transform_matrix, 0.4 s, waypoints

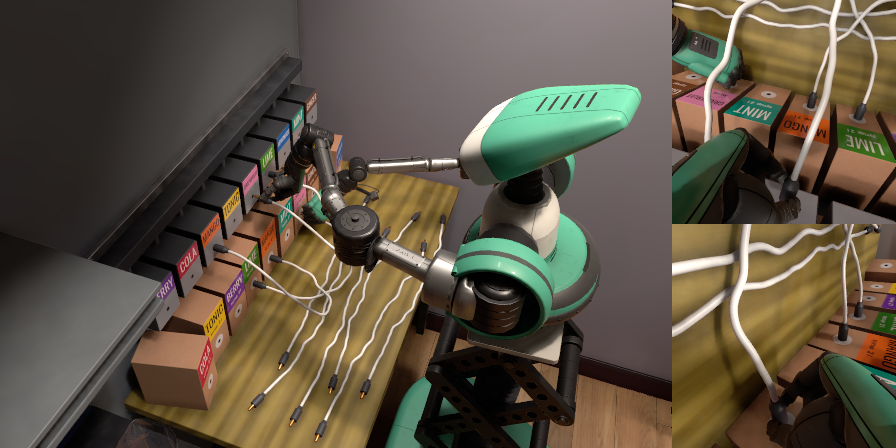R 610 -245 56, 74 -20 -64, -2 95 -32, 3, tips 16 35 124, 16 61 125, 7 45 62, -10 43 56, -22 42 51. L 635 -48 268, 70 57 -43, 7 55 83, 4, tips 15 -34 124, 15 -61 125, 6 -45 63, -10 -44 56, -22 -42 51. Base. Camera 45 981 1264, 27 -68 -68, -93 -36 0
right matrix: -0.672 -0.018 0.741 0.610 -0.249 0.947 -0.202 -0.245 -0.698 -0.320 -0.641 0.056; gripper: 0.003; thumb: 0.016 0.035 0.124; index: 0.016 0.061 0.125; middle: 0.007 0.045 0.062; ring: -0.010 0.043 0.056; little: -0.022 0.042 0.051
left matrix: -0.710 0.074 0.700 0.635 0.616 0.546 0.568 -0.048 -0.340 0.835 -0.433 0.268; gripper: 0.004; thumb: 0.015 -0.034 0.124; index: 0.015 -0.061 0.125; middle: 0.006 -0.045 0.063; ring: -0.010 -0.044 0.056; little: -0.022 -0.042 0.051
base: 0.000 0.000 0.000

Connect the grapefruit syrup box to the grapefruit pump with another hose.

right matrix: -0.675 -0.032 0.737 0.615 -0.254 0.948 -0.191 -0.245 -0.693 -0.316 -0.648 0.058; gripper: 0.000; thumb: 0.019 0.073 0.104; index: 0.023 0.023 0.104; middle: 0.006 0.046 0.062; ring: -0.011 0.044 0.056; little: -0.021 0.042 0.051
left matrix: -0.708 0.073 0.702 0.635 0.618 0.545 0.567 -0.048 -0.342 0.835 -0.431 0.268; gripper: 0.000; thumb: 0.017 -0.053 0.117; index: 0.019 -0.040 0.118; middle: 0.007 -0.045 0.062; little: -0.022 -0.042 0.050
base: 0.001 0.000 0.000
